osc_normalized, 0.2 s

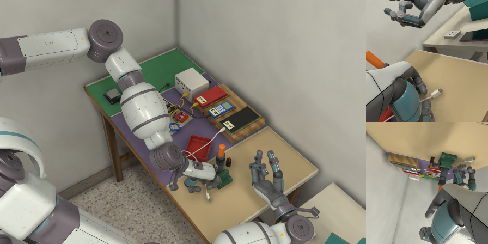R 747 -357 253, 32 64 69, -17 76 -63, 12, tips 21 35 153, 23 81 155, 9 55 93. L 605 -232 25, 8 -2 -100, -93 37 -8, 7, tips 24 -38 134, 26 -78 135, 8 -54 93. Base. Camera 87 -815 1234, 40 55 -74, 82 -58 1

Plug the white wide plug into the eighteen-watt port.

[0.000, 0.000, 0.000, 0.000, 0.000, 0.000, 0.79, 0.000, 0.000, 0.000, 0.000, 0.000, 0.000, 0.000, 0.000, 0.000, 0.050, -0.022, -0.099, 0.000, -0.001, 0.007, 0.88, 0.000, 0.000, 0.000, 0.000, 0.000, 0.000, 0.000, 0.000, 0.000, 0.000, 0.000, 0.000]
